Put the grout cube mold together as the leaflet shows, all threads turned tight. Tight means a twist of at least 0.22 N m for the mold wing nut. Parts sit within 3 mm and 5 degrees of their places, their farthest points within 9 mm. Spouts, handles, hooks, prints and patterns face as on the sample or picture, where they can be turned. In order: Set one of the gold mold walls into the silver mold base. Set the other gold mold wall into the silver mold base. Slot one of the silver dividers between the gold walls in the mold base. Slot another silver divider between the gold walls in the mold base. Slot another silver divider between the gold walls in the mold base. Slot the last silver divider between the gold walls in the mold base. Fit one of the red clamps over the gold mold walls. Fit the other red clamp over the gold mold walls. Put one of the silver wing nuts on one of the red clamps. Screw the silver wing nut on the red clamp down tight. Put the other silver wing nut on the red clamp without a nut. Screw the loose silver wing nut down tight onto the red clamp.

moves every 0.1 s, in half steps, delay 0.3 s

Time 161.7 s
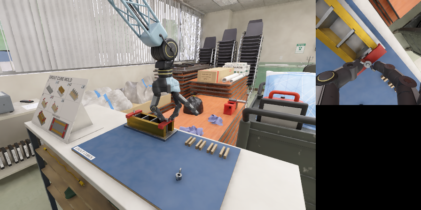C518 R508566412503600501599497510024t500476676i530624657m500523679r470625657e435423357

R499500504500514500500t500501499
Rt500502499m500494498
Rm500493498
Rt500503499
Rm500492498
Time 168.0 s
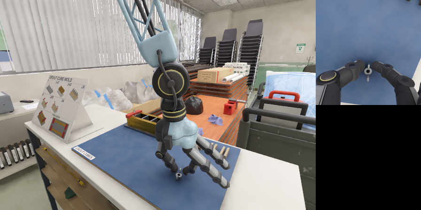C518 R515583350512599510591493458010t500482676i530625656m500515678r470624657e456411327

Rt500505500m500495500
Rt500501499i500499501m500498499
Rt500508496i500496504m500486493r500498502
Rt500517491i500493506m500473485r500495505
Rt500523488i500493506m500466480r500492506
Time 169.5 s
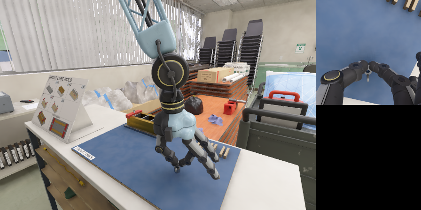C518 R512576354510599512596493473000t500489675i530603673m500509677r470603673e451407325

R465482562500432502500e497496495
R467484563500432502500e504498493
R469484561500432500500e505500493
R468484561500432500500e507502497
R467482563500432500500e506504501
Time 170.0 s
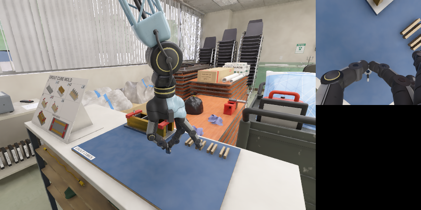C518 R504571369502599515595493530000t500489675i530600675m500509677r470600675e449405324

R467484563500432502500e507506504
R467484563502432502500e509510506
R467486563502432500500e511512508
R467484563500432500500
R467484565500432500500
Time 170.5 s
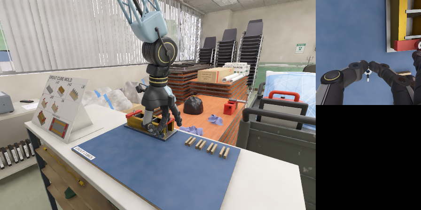C518 R495566386493599513560493580000t500489675i530600675m500509677r470600675e451407325

R447488581500422502500r500504497
R438492586500416502500r500506497
R460492569498422502500r500501499
R474486558500428502500r500498500
R469486561500430502500
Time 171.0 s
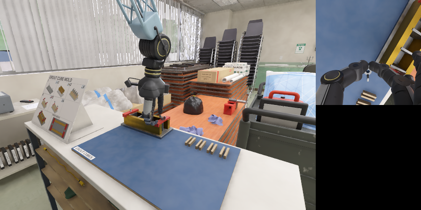C518 R486563403487599508504493600000t500489675i530600675m500509677r470597676e452410329

R467488565500430500500
R467490563500432500500
R467488563500432500500
R465488564500432500500
R464490566500432500500
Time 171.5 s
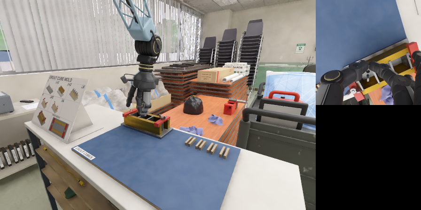C518 R478559418485599498444493583000t500489675i530600675m500509677r470595676e455417337

R465492562500434500500
R468494557500438500500
R472498547500450500500
R481504535500462500500
R487508522500478500500
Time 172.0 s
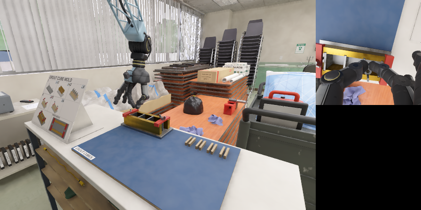C518 R469557434488599489407493536000t500489675i530600675m500509677r470595676e455426346

R494510511500490498500
R499508504
R500504500
R500502498
hold
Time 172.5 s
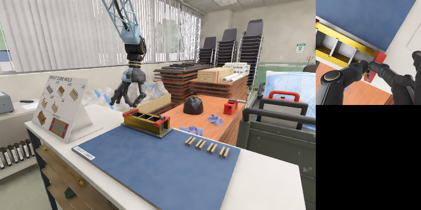C518 R466559439491599487402493518000t500489675i530600675m500509677r470595676e454430351

hold
hold
R495500503502498502500
R488498508
R481498515503498505500
R474498517505498505500
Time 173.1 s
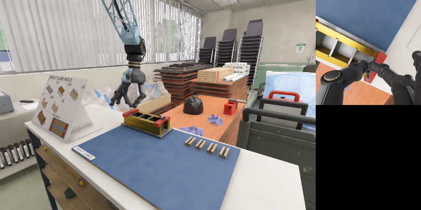C518 R466559439491599487402493518000t500489675i530600675m500509677r470595676e454430351

R481500513503498505500
R489500506
hold
R498502500
hold
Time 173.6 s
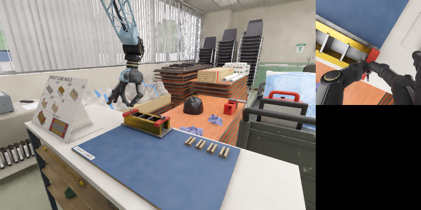C518 R462559443488599490402489516000t500489675i530600675m500509677r470595676e454431352

hold
hold
R500502500
R500506500502500500500
R498510500
R498512498502502500500
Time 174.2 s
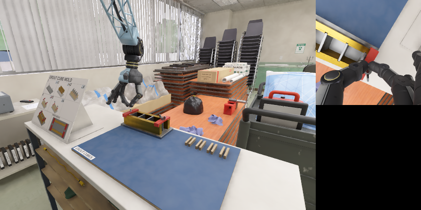C518 R461559443487599490402489516000t500489675i530600675m500509677r470595676e454431352

R500512500
R502514500
R500514500
R500512500
R500510500
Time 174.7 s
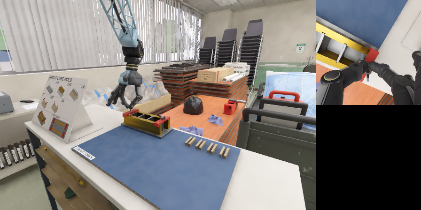C518 R461562443487599491402489517000t500489675i530600675m500509677r470595676e455432352

R500506500
hold
R500504500
hold
hold
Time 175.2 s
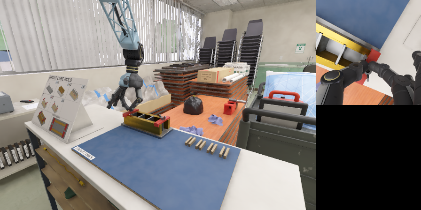C518 R461564443487599491402489517000t500488675i530600675m500510677r470595676e455433353

Rt500511495m500482492
Rt500499500m500499500
Rm500501500
hold
Rt500499500
Rt500499500i500502499m500501500r500502499
Rt500495500i500503498m500505500r500504498
Rt500490500i500513492m500510500r500516492
Rt500485500i500518488m500512500r500520489
Rt500486500i500518487m500512500r500516490
Rt500488500m500512500r500514489
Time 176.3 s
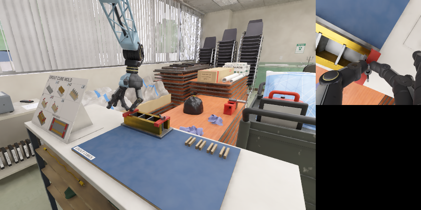C518 R461565443487599491402489517007t500484675i530602673m500514678r470597675e455433353

Ri500507494r500510492
Ri500504496r500508494
Ri500503497r500504497
hold
hold
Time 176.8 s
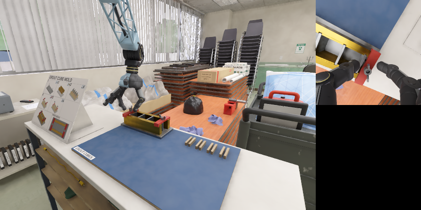C518 R461565443487599491402489517040t500468675i530622659m500531678r470622659e455433353

R503500507r500501499
R507500514
R513500519
R516502520
R525500529500496498500
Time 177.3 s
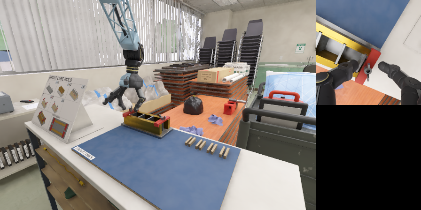C518 R462565444487599491402489517042t500467675i530624657m500532678r470625657e456434354

R533500537503492496500
R544500525505490497500
R550500504505490497500
R547498477505490497500
R531498459505490497500m500495500
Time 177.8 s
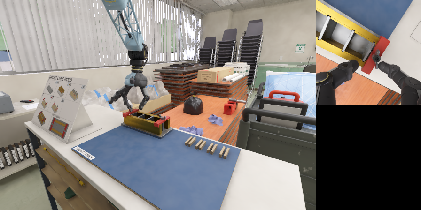C518 R469565451489599492401490512044t500467675i530624657m500534678r470625657e457440357

R506500448505490497500
R482498449505490497500m500494500
R458500467503490496500
R444500493503488496500
R447502522503488496500m500503500
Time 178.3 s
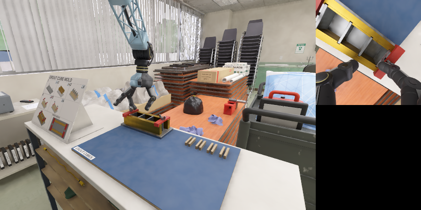C518 R474565443492600495400492503039t500467675i530624657m500529678r470625657e460434350

R461502541505490497500m500505501
R488500553504490499500m500506501
R514498554504490499500m500505501
R539500538503490496500m500503500
R552500516505492497500
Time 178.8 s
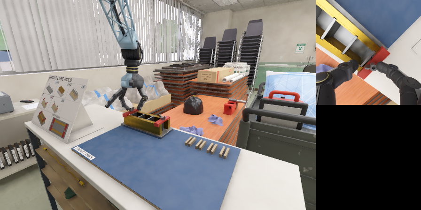C518 R464565448495600498400494493040t500467675i530624657m500530678r470625657e455433352

R549498487m500498499
R540500463502498498500m500496499
R516500448m500494499
R492500445m500494499
R468500455
